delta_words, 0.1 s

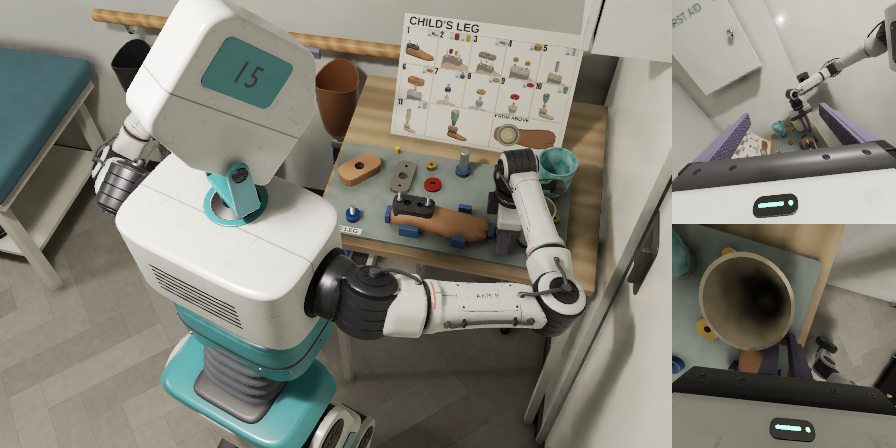R 273 1248 866, 0 100 0, -18 0 -98, 15. L -128 896 1022, 94 7 -32, -33 31 -89, 128. Base. Camera 1285, -6 80 60, 100 7 0

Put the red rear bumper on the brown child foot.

R up 44 away 1 tipaway 0 close 4 L right 0 tipaway 0 B500500500
